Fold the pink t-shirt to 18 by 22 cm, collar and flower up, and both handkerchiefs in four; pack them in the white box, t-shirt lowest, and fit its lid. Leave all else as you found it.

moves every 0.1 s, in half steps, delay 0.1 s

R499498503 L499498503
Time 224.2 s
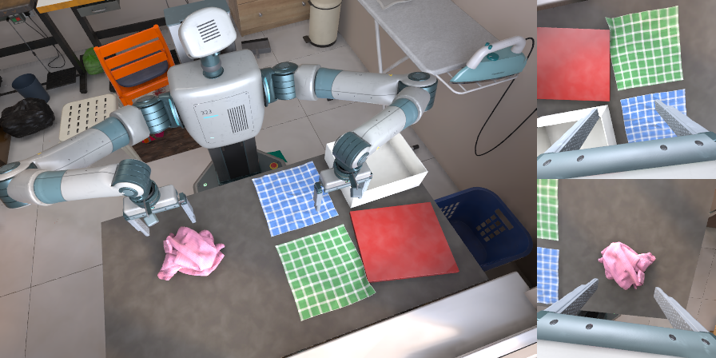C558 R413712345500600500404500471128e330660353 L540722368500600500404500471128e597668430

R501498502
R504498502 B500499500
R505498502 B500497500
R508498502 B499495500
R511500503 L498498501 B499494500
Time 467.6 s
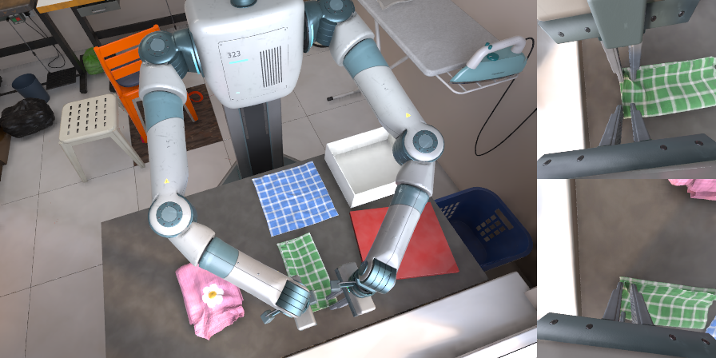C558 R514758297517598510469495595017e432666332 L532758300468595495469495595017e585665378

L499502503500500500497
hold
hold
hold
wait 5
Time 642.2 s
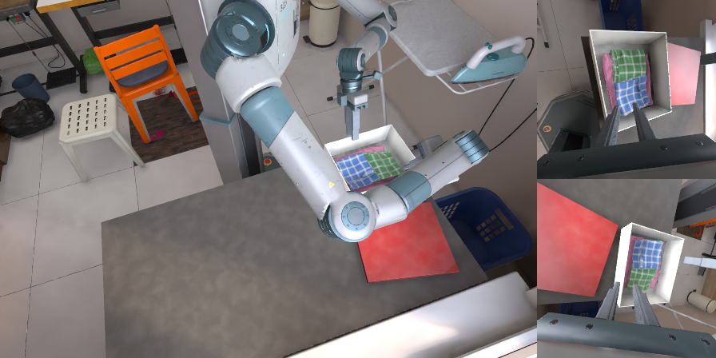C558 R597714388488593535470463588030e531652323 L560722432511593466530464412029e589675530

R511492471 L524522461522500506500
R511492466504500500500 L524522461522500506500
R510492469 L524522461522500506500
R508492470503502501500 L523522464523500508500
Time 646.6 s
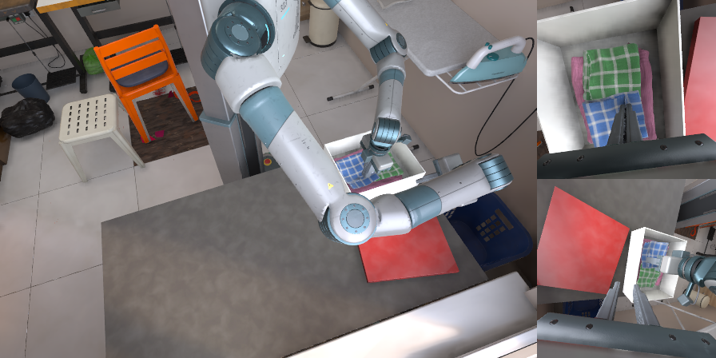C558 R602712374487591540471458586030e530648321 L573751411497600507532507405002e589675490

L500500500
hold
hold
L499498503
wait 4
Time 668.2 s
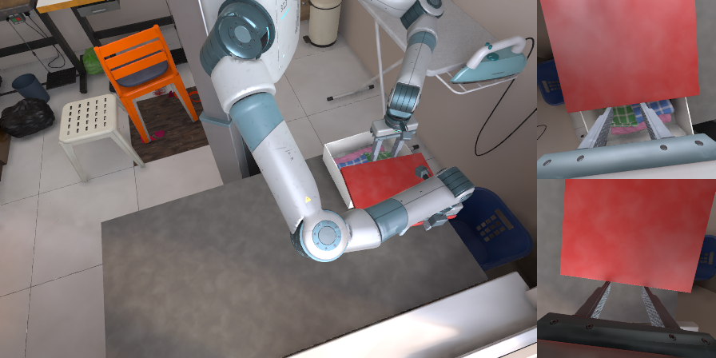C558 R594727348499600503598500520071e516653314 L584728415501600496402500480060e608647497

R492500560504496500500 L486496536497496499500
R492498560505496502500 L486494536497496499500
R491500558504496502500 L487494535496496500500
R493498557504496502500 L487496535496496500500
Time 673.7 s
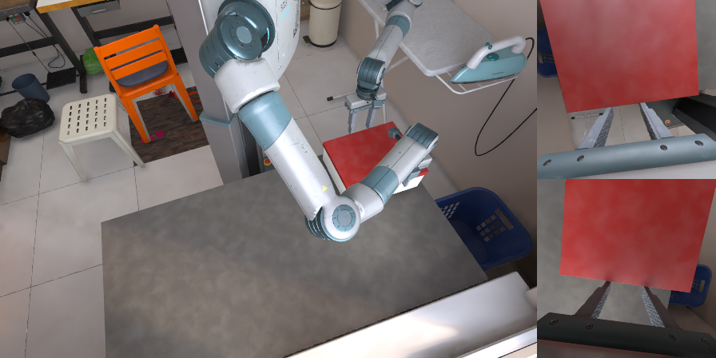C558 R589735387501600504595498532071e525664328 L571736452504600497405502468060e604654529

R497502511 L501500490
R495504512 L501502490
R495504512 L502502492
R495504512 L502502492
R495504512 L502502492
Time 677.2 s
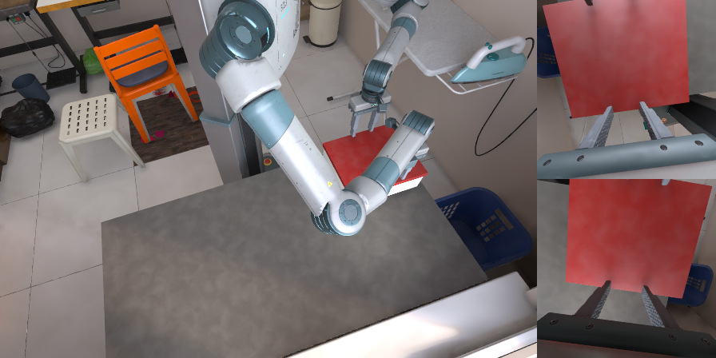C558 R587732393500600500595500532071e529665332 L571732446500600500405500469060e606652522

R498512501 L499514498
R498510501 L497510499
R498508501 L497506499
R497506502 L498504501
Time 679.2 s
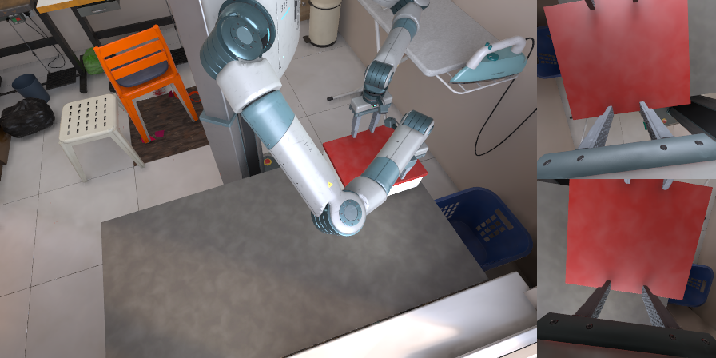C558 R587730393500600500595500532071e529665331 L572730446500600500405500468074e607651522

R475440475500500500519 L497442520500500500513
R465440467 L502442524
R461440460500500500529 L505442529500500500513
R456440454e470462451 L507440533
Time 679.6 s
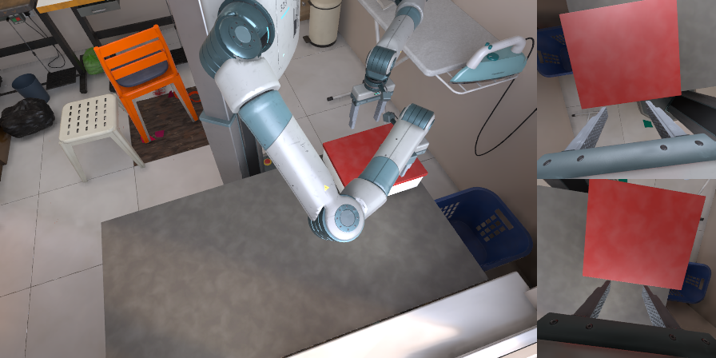C558 R582721388500600500595500532088e527661327 L572721449500600500405500468099e609647524

R449440451500500500509 L506440535500500500510
R439444445 L507444537
R430448441501500502509 L508448539500500500509
R424450435 L511450540e506452543
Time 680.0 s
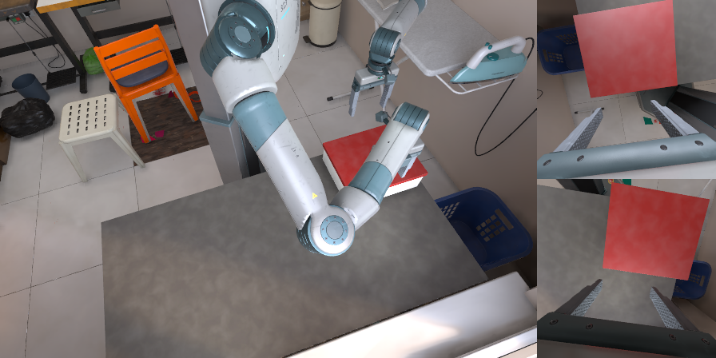C558 R572709378501600500595499532118e516653314 L574709456500600499405500469119e610638533

R418452429499500503510 L515452542500500500509e503450546
R416452428 L514454545e499456551
R418456432 L513456543
R442470455 L511470531
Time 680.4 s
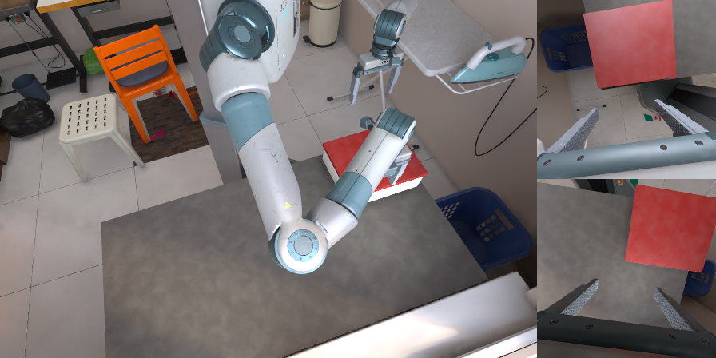C558 R559702366500600500595500532128e504646306 L576702463500600499405500469128e611632539

hold
R493496495 L500496504
R500498500
R500498500500500500500
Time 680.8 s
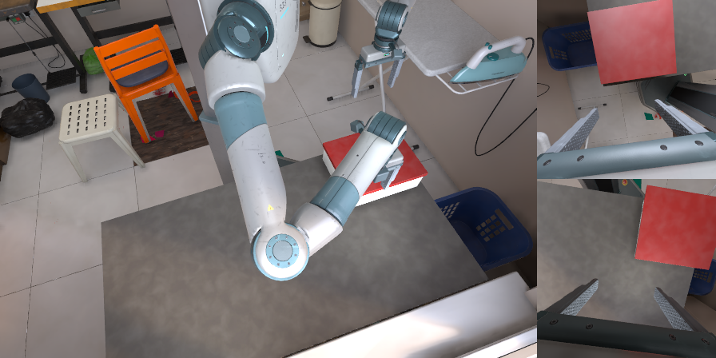C558 R554699362500600500595500532128e496642301 L577699466500600499405500469128e610629544

hold
R497498502
hold
hold
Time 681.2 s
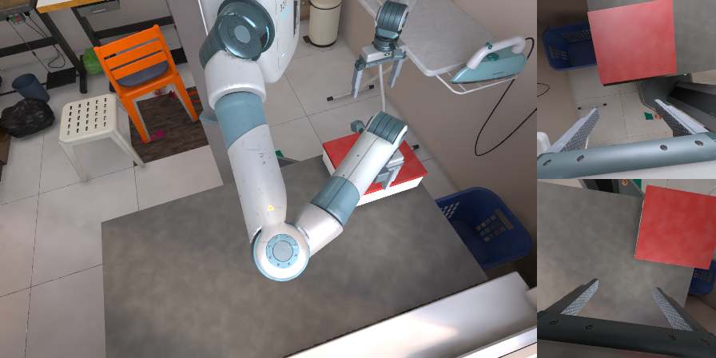C558 R554699362500600500595500532128e496642301 L577699466500600499405500469128e610629544

hold
R498500501
hold
hold
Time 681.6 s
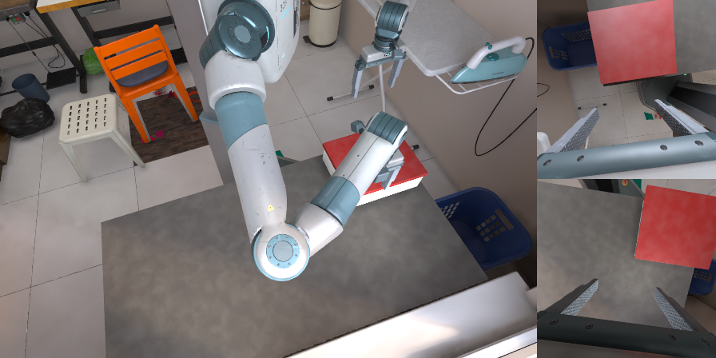C558 R554699362500600500595500532128e496642301 L577699466500600499405500469128e610629544

hold
hold
hold
hold
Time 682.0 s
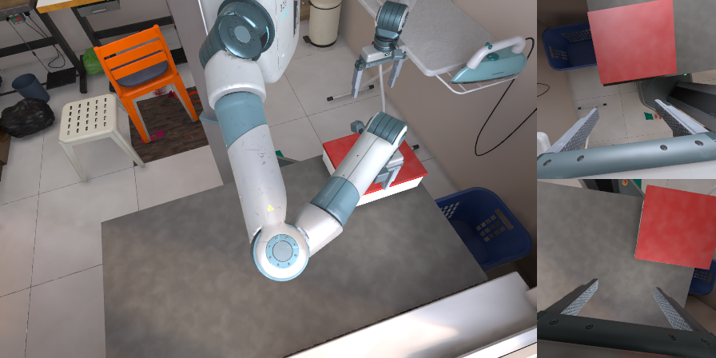C558 R554699362500600500595500532128e495642301 L577699466500600499405500469128e610629544

done
